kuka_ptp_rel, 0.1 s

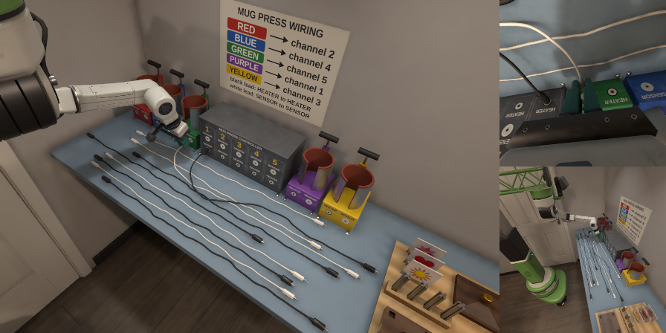R joints -77 61 100 88 -54 -61 -19, 812 183 49, 34 0 -94, 0 100 0, 11. Torso joints 528. Base. Camera 228 -443 736, 63 36 -69, 55 -83 8

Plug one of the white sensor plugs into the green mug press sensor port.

PTP_REL {A1 0.58, A2 0.00, A3 -0.39, A4 -0.62, A5 -0.17, A6 -0.02, A7 0.19}
GRIP(0.0)
